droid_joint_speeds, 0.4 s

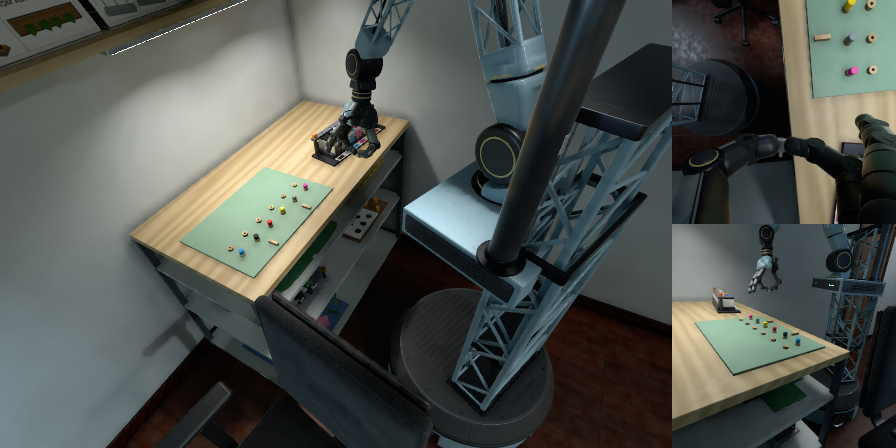R joints 8 21 12 130 14 33 -21, 527 80 956, -6 21 -98, 98 22 -1, 5, tips 0 -18 159, 30 100 174, 0 10 160, -30 101 173. Torso joints 516. Base. Camera -237 684 1606, 60 -38 -70, -61 -79 -9

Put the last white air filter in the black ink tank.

[-0.48, 0.04, -0.40, -0.22, 0.06, -0.08, 1.32, 1.00, 0.000, 0.000, 0.000, 0.000, 0.000, 0.000, 0.000, 0.000, 0.000, 0.000, 0.000, 0.000, 0.000, 0.000, 0.000, 0.000]
